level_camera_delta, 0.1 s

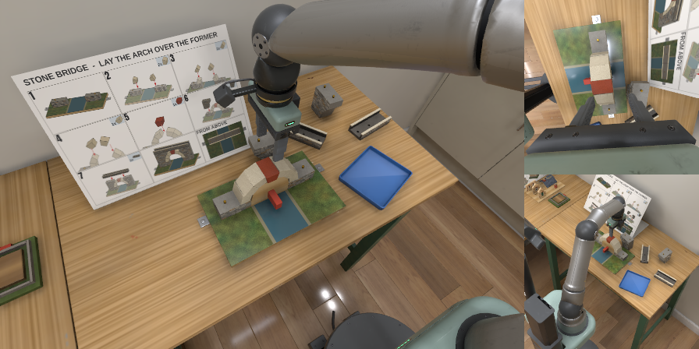R 30 436 377, 0 100 0, -45 -1 89, 62. Camera 598, 3 82 56, 100 -3 0

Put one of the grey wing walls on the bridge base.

R502512538500504500500
